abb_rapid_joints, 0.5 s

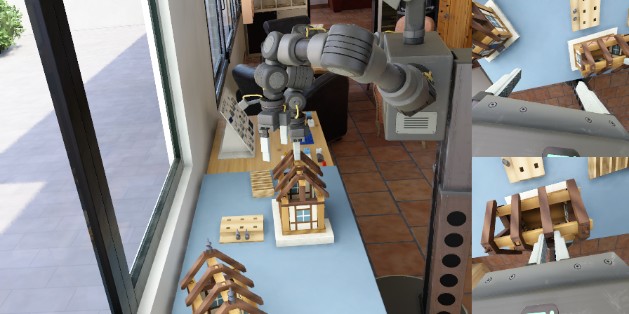R joints 104 -15 -107 90 -69 14 2, 426 98 267, 0 0 -100, 23 -97 0, 17. L joints 143 51 -133 115 -78 29 130, 441 400 433, 0 0 -100, -26 -97 0, 110. Torso joints 817. Base. Camera 210 1583 978, 26 -87 -42, -97 -24 -10
T_ROB_R: MoveAbsJ [104.1,-15.3,-106.6,89.6,-69.4,13.8,1.9], vmax, fine, tool0;
T_ROB_R: g_MoveTo 16.7;
T_ROB_L: MoveAbsJ [143.1,50.7,-132.8,115.5,-78.4,28.7,130.5], vmax, fine, tool0;
T_ROB_L: g_MoveTo 110.0;
Set_torso [817.5];
Set_base [0.0,0.0,0.0];

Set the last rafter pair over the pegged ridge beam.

T_ROB_R: MoveAbsJ [102.9,-15.6,-107.5,89.1,-68.9,12.7,1.6], vmax, fine, tool0;
T_ROB_R: g_MoveTo 0.0;
